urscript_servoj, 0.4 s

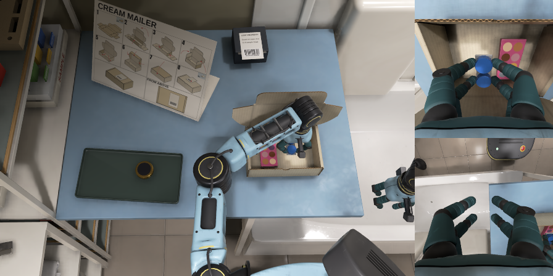R joints 89 75 -76 134 99 -100 -30, 345 -251 1002, 0 0 -100, 0 100 0, 26, tips 18 -21 131, 19 21 131, -19 21 131, -19 -21 131. L joints 84 8 -81 67 81 -95 -28, 530 2 938, 0 0 -100, -6 100 0, 23, tips 18 19 130, 19 -20 130, -19 -20 131, -19 20 131. Torso joints 675. Base. Camera -14 242 2159, 41 2 -91, 5 -100 0
servoj([1.5566, 1.3100, -1.3256, 2.3405, 1.7278, -1.7396, -0.5287]) # right
rq_move(196) # right
set_thumb([0.018, -0.021, 0.131]) # right
set_index([0.019, 0.021, 0.131]) # right
set_middle([-0.019, 0.021, 0.131]) # right
set_ring([-0.019, -0.021, 0.131]) # right
servoj([1.4630, 0.1385, -1.4151, 1.1682, 1.4180, -1.6578, -0.4919]) # left
rq_move(203) # left
set_thumb([0.018, 0.019, 0.130]) # left
set_index([0.019, -0.020, 0.130]) # left
set_middle([-0.019, -0.020, 0.131]) # left
set_ring([-0.019, 0.020, 0.131]) # left
set_torso([0.675])
set_base([0.000, 0.000, 0.0000])

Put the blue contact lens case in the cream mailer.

rq_move(197) # right
servoj([1.3904, 0.1337, -1.4699, 1.1462, 1.3777, -1.5652, -0.5027]) # left
rq_move(236) # left
set_thumb([0.018, 0.013, 0.128]) # left
set_index([0.019, -0.008, 0.127]) # left
set_middle([-0.019, -0.007, 0.126]) # left
set_ring([-0.019, 0.009, 0.127]) # left
set_base([0.000, 0.000, 0.0004])
